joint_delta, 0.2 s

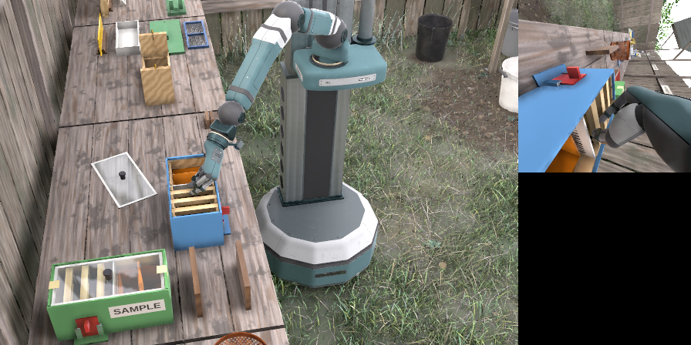R joints 43 54 71 0 -57, 620 -549 124, 0 -69 -72, 100 -1 1, 7, tips 15 31 124, 16 62 125, 7 45 62. Torso joints 644. Base. Camera 1960 -586 1222, -77 13 -62, 18 98 -1

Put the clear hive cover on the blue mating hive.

R500480497524500502t500498500i500503500m500500501
